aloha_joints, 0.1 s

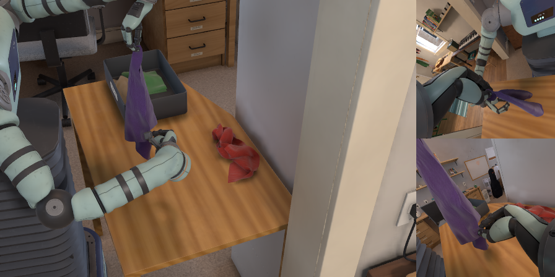R joints 31 48 -14 88 147 -94 31, 442 -196 967, -60 69 -40, 77 64 -4, 0, tips 14 37 103, 20 44 105, 4 42 103. L joints 111 8 -38 47 155 -135 -8, 430 -129 1220, 7 6 -100, 65 75 10, 0, tips 12 -39 102, 17 -44 104, 4 -45 104. Torso joints 255. Base. Camera 367 -1332 1877, 16 76 -63, 98 -20 0
[1.940, 0.136, -0.655, 0.815, 2.708, -2.353, -0.134, 0.00, 0.012, -0.039, 0.102, 0.017, -0.044, 0.104, 0.004, -0.045, 0.104, 0.537, 0.839, -0.246, 1.535, 2.564, -1.648, 0.549, 0.00, 0.014, 0.037, 0.103, 0.020, 0.044, 0.105, 0.004, 0.042, 0.103, 0.255, 0.000, 0.000, 0.000]

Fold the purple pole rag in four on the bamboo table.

[1.918, 0.131, -0.629, 0.815, 2.640, -2.279, -0.141, 0.00, 0.015, -0.051, 0.096, 0.017, -0.035, 0.100, 0.004, -0.042, 0.102, 0.543, 0.904, -0.221, 1.535, 2.548, -1.657, 0.551, 0.00, 0.015, 0.052, 0.096, 0.016, 0.032, 0.100, 0.004, 0.040, 0.102, 0.255, 0.000, 0.000, 0.000]
